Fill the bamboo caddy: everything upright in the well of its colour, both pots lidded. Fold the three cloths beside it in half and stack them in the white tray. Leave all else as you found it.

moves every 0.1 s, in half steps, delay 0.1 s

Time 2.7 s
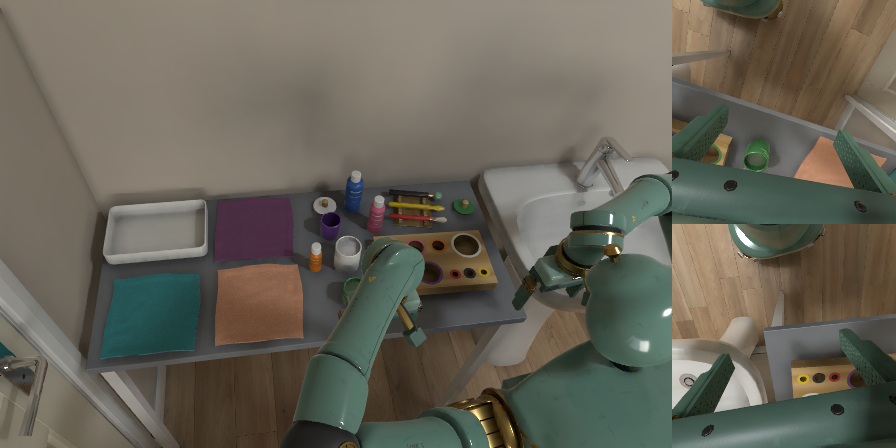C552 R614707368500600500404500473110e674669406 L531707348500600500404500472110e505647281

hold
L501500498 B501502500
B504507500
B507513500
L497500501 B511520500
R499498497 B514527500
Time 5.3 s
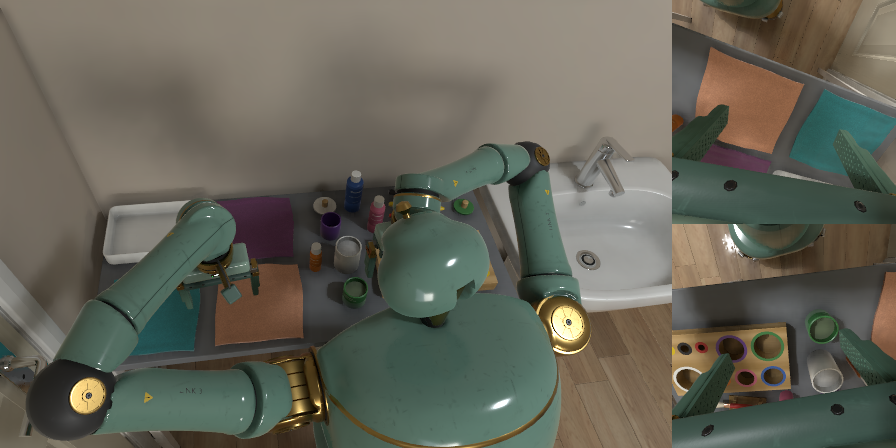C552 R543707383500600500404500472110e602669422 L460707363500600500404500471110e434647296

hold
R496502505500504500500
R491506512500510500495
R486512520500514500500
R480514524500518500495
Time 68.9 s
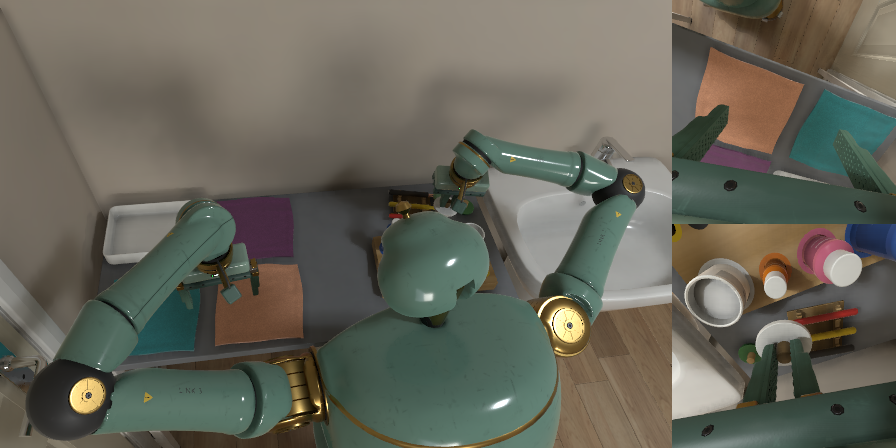C552 R579718436500597522400499502015e650674410 L460707363500600500404500471110e434647296

R554500457
R544502466
R531504476
R517510485
R510514491
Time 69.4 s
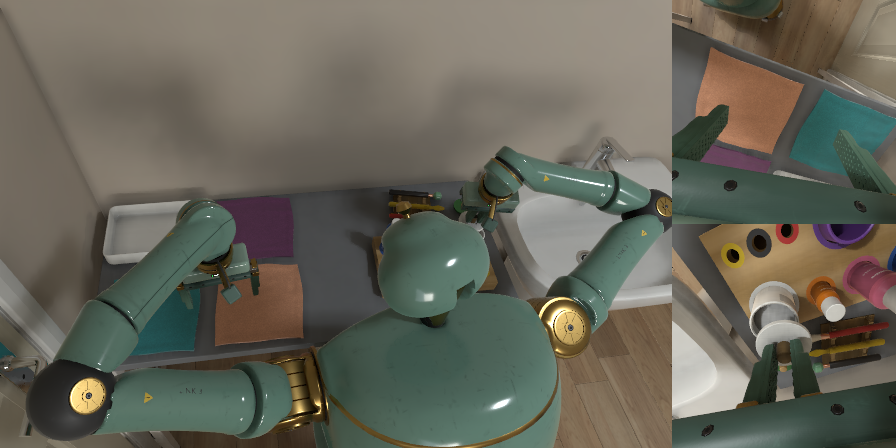C552 R592718427500597523400499502015e663678401 L460707363500600500404500471110e434647296

R504518495
R501516498
R500510500
hold
hold
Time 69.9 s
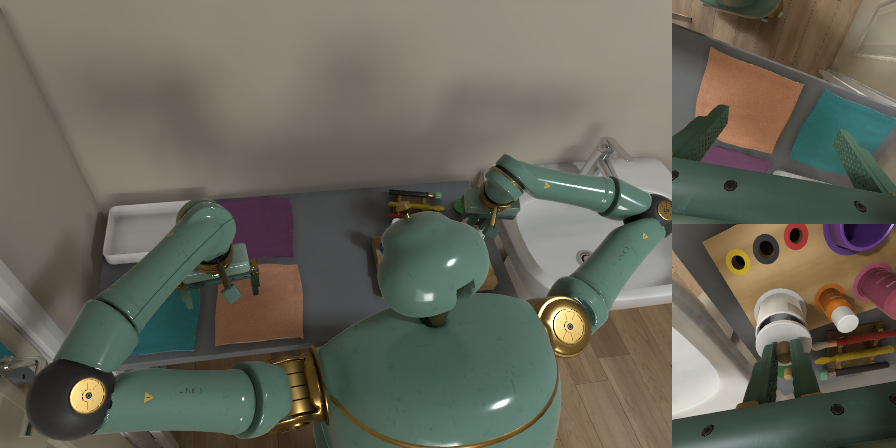C552 R593722425500598522400500502015e664680400 L460707363500600500404500471110e434647296

hold
R501500496
R502502494
R501504496
R501506498
R501508498
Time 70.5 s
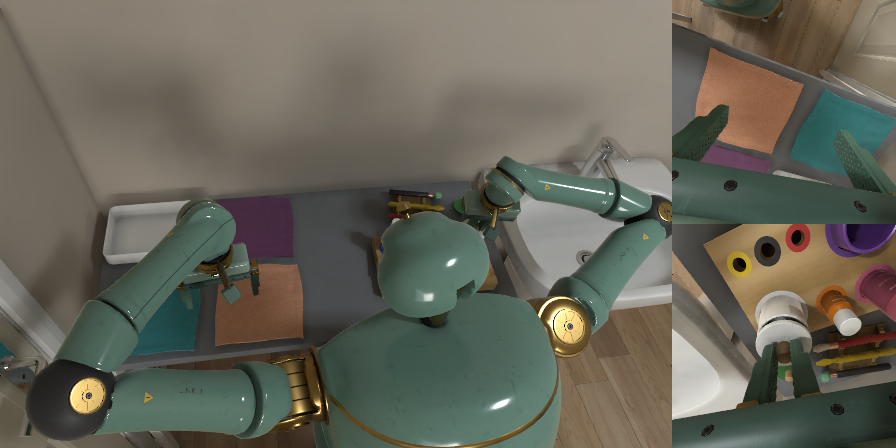C552 R594723425500598522400500502015e664680400 L460707363500600500404500471110e434647296

R501508498
R501508498
R500508500
R500504500
hold
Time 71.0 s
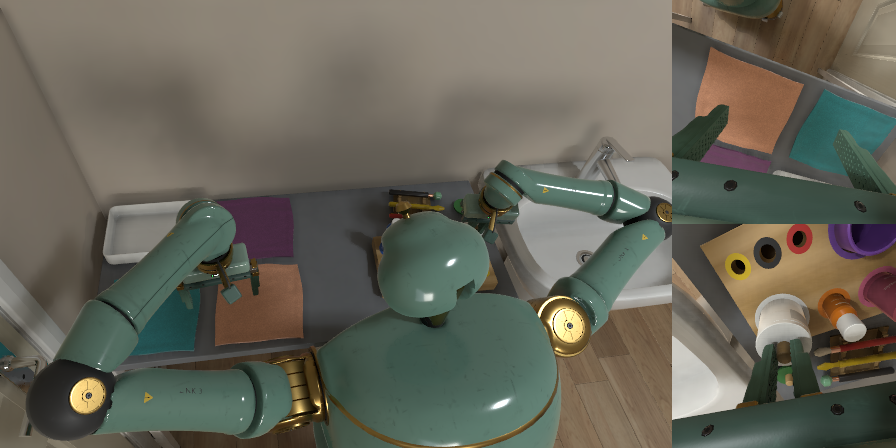C552 R594725425500598522400500502015e665681400 L460707363500600500404500471110e434647296

hold
R501500498500500500519
hold
hold
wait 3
R500488500
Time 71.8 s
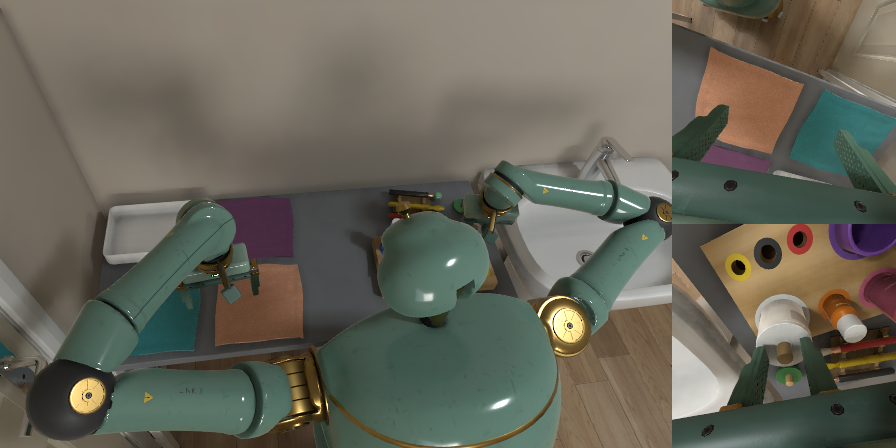C552 R594725424500598522400500502034e665681400 L460707363500600500404500471110e434647296

R500478500
R499468502
R501464507
R504470527
R509482549
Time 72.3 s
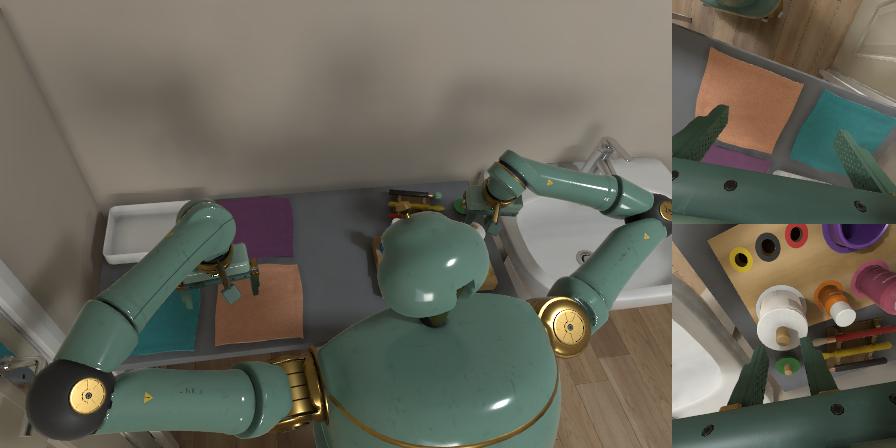C552 R594719426500598522400500502034e664679400 L460707363500600500404500471110e434647296

R512496563
R511506569
R512520567496508500500
R510532562488518502500
R509542558484522502500
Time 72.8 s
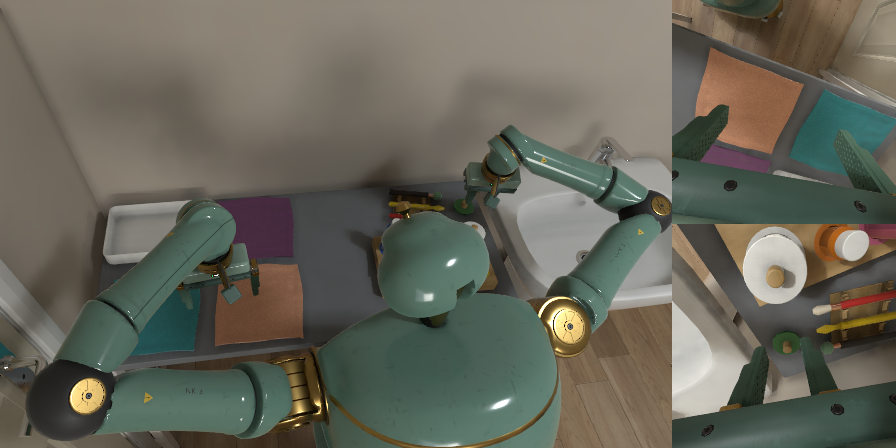C552 R596720443500598519400499506034e662679402 L460707363500600500404500471110e434647296

R508548555484524502500
R508548551484524502500
R507544546486522503500
R506540535488518502500
R504536523491514501500
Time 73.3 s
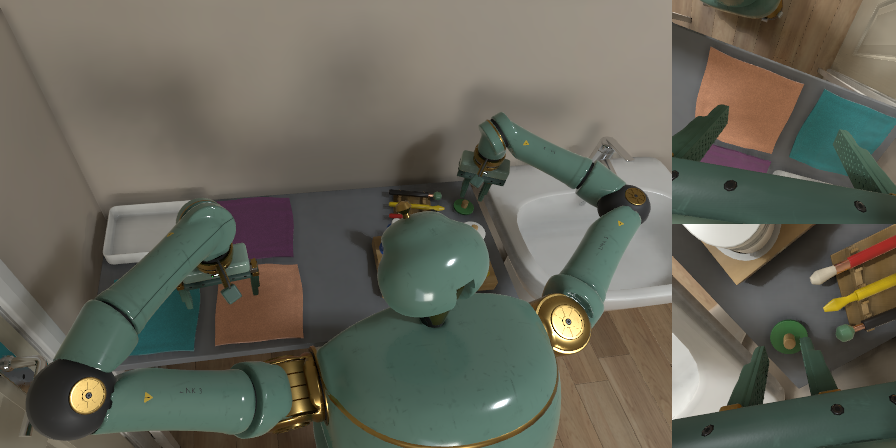C552 R598732457500600503404499527034e656683409 L460707363500600500404500471110e434647296

R501532513496508500500
R501528507
R501530503
R500530500
R501528498
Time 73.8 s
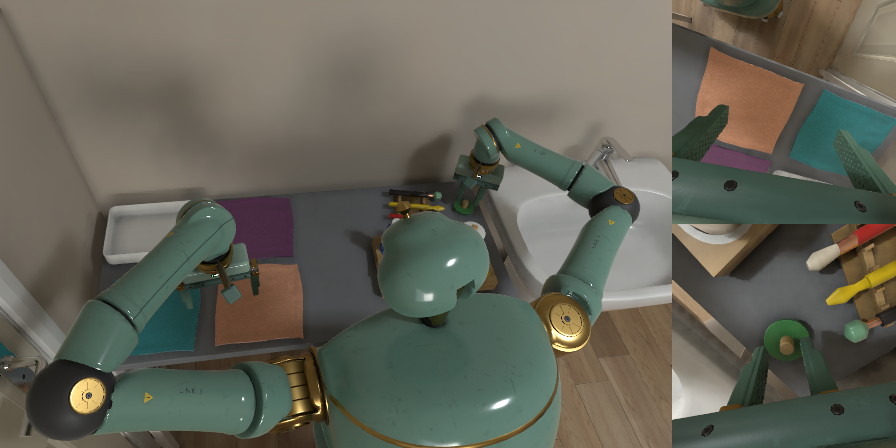C552 R599741460500600500405500531034e653687412 L460707363500600500404500471110e434647296

R501520498
R501510498
hold
hold
R497500501500500500488
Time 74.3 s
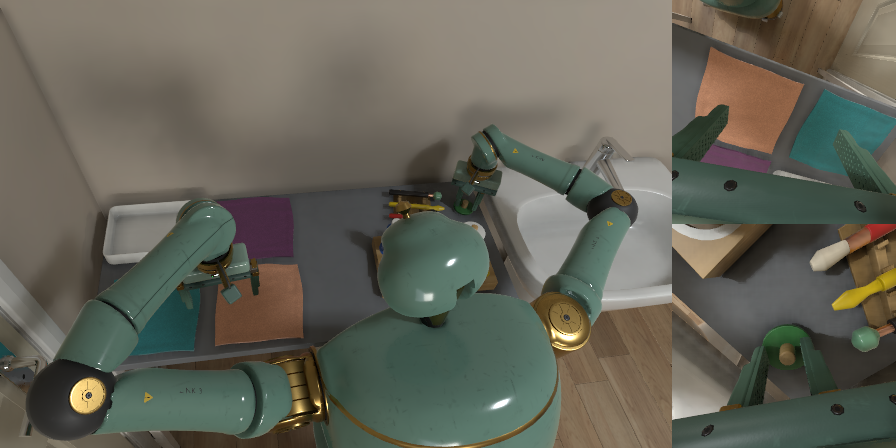C552 R599744460500600500405500531034e654689412 L460707363500600500404500471110e434647296

R495500502
hold
hold
R500498500502500501490
hold
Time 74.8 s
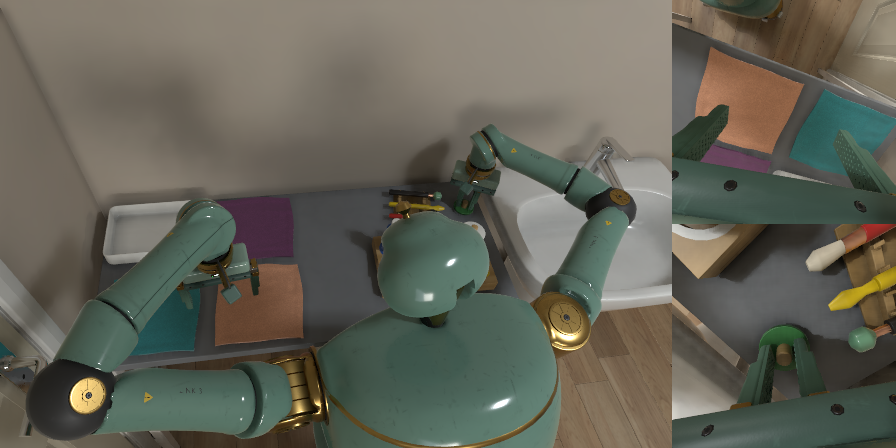C552 R598745460500600500405500531015e653689412 L460707363500600500404500471110e434647296

R500498500500500500500
hold
hold
R501488498
R501476498
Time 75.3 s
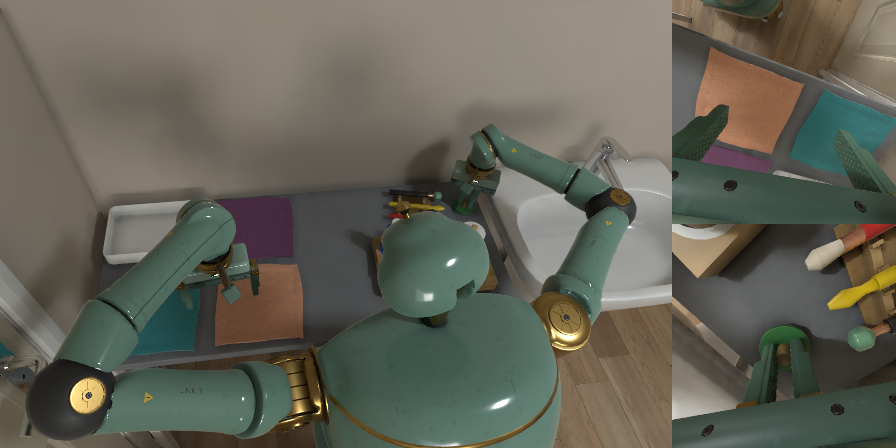C552 R598744460500600500405500531015e653689412 L460707363500600500404500471110e434647296

R501462498
R498452495
R490442487
R483436478
R478434470
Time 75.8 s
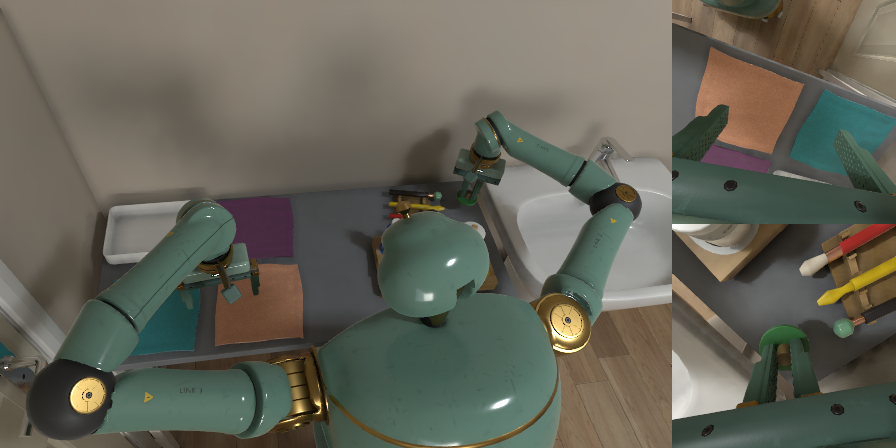C552 R597732458500600500405500531015e653684411 L460707363500600500404500471110e434647296

R474434462
R472434461
R472434461
R471438458
R470444458
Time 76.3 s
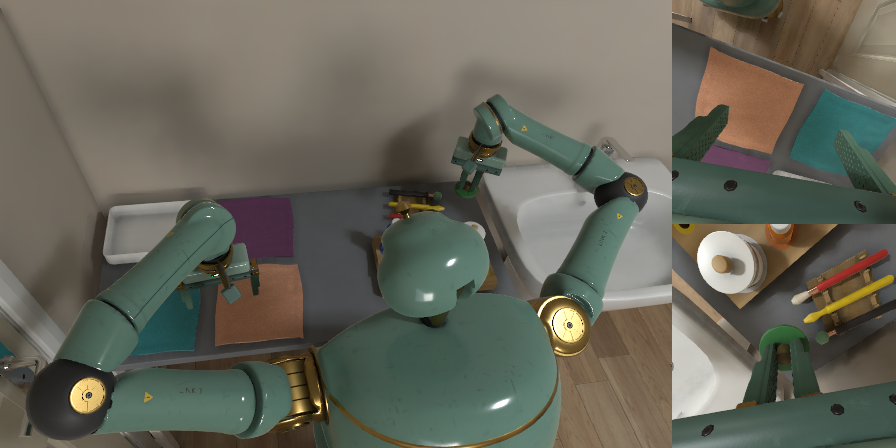C552 R590715448500600501405500531015e651676411 L460707363500600500404500471110e434647296

R465458454
R459472447
R453486440
R450494437
R450498437
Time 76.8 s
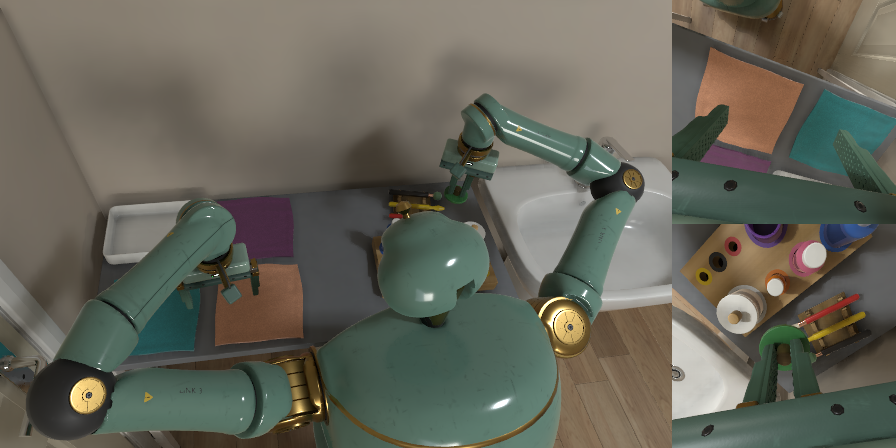C552 R579707434500600501405500531015e646670411 L460707363500600500404500471110e434647296

R450500437
R448500436499500502500
R448500436
R448500436
R447500438
